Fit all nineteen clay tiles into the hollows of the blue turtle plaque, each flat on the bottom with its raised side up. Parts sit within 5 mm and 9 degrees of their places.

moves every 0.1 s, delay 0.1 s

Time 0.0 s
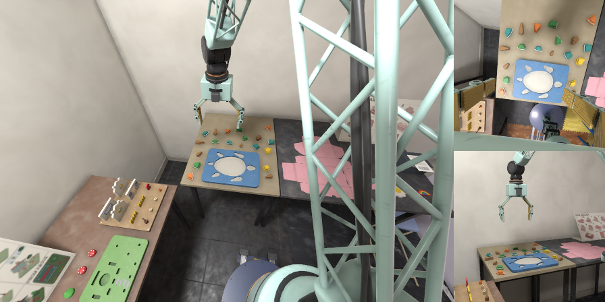C550 R492633402500600500599500487176e523468321

hold
B495500500
B483500500
B469500500
B463500500
B468500500
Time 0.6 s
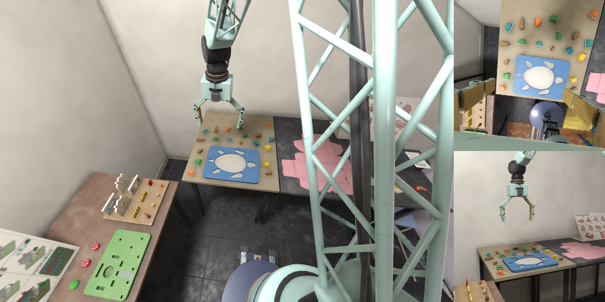C550 R492633402500600499599500487176e523468323

B482500500
hold
hold
hold
hold
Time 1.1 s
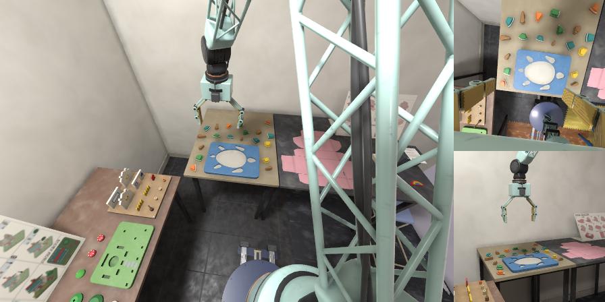C550 R492633402500600500599500487176e522468320

hold
R503501499500501500460
R508502498500503500460
R519505496500507500460
R532508493500511500460
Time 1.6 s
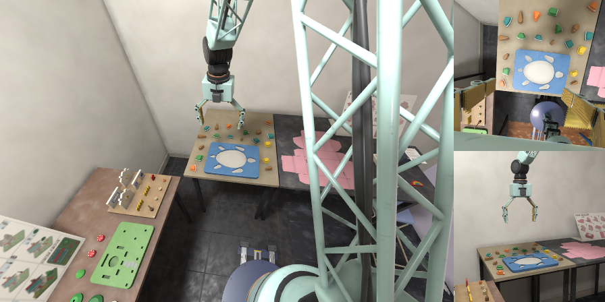C550 R494634401500600500599500484167e523468321

R545512490500516500460
R553514488500519500460
R557515487500520500460
R558515487500520499460
R558515487500521499460
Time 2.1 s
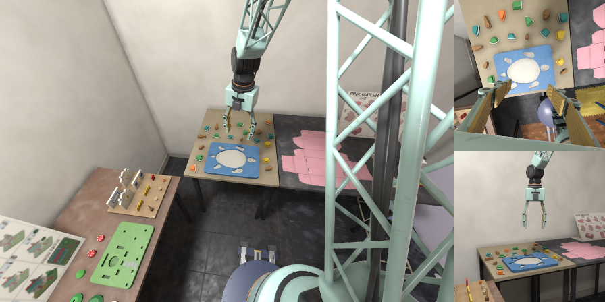C550 R519640396499600500589501455096e535466321

R558515487499521498460
R558514487499520498460
R557515488500520498473
R554515487500519498500
R550513489499518498500
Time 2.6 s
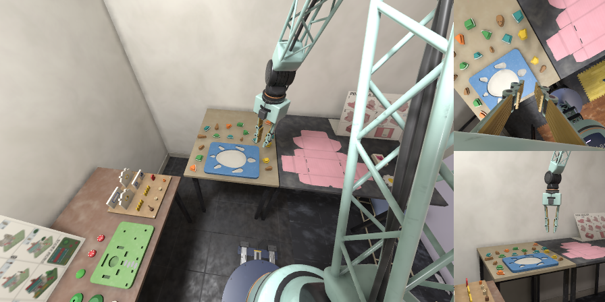C550 R546648390498600500569501428032e551465323

R540510491499514498500
R530508494499510498500
R517505496500506498500
R508502498500503498500
R502500499
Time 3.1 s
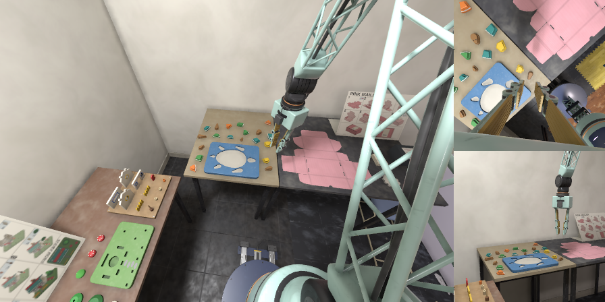C550 R566653386498600500550501413033e562467325

hold
hold
hold
R500503500
R500508500
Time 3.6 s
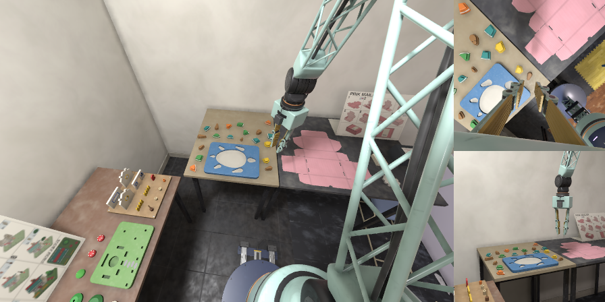C550 R566653385500600500550500413033e562467325

R500521500
R500533500
R500547501
R501554500500501500500
R501556500
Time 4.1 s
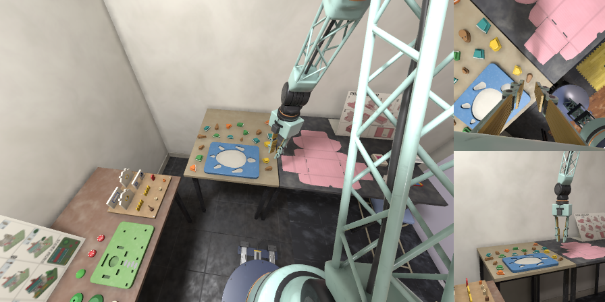C550 R566669386500600499550500413033e563475335

R501551500
R500540499
R500530499
R500517500
R500509500
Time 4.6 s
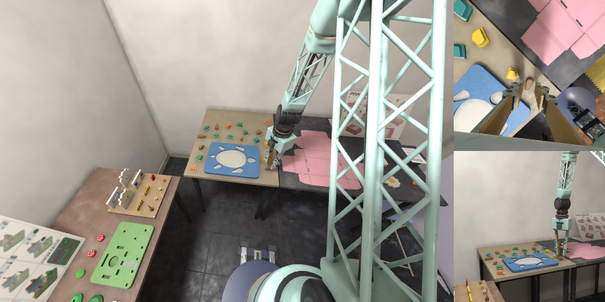C550 R566691385500600499549499413033e564492353

hold
hold
hold
R500504500
R500509500
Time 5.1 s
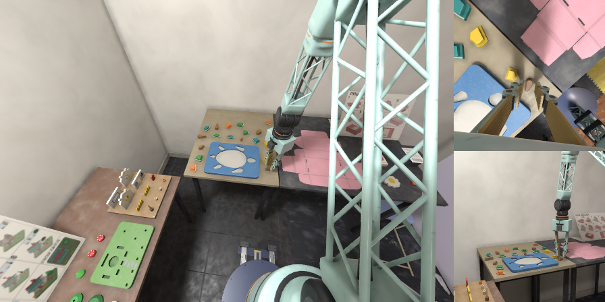C550 R566692385500600500549500413033e564494354

R500512500
R500511500
R500508500
R500505500501500500483
hold
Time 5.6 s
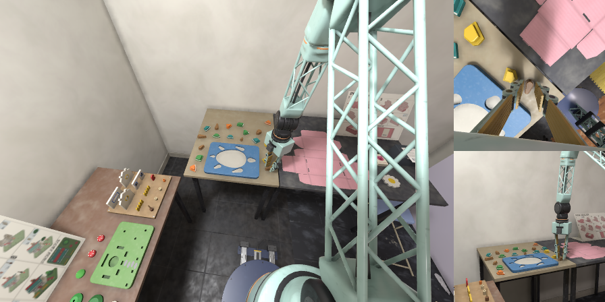C550 R566697385500600500549500413033e564498357

R500501500
hold
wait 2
R500500500
R500495500
R499490500
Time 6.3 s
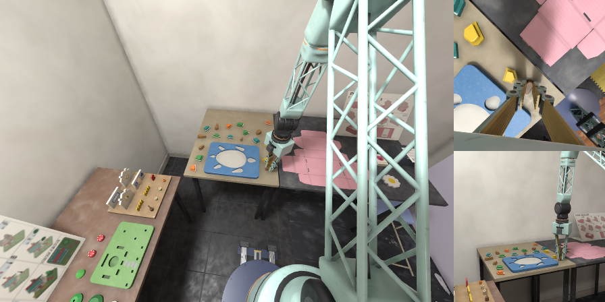C550 R566697385500600500549501413019e565498358

R497485500
R492484500
R480485500499499500500
R466488501499498500500
R453491502499497499500
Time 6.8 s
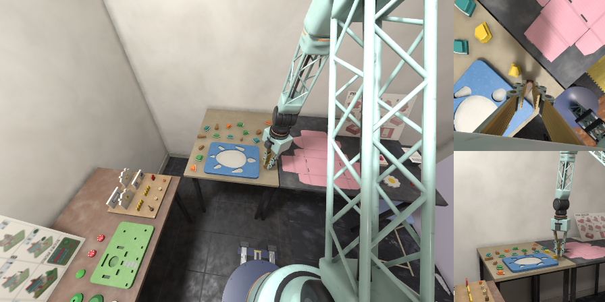C550 R560690385500600500550500413019e561492353

R445493502500496500500
R440496502500495501500
R439497501500495502500
R438497501500496502500
R438497501500496502500
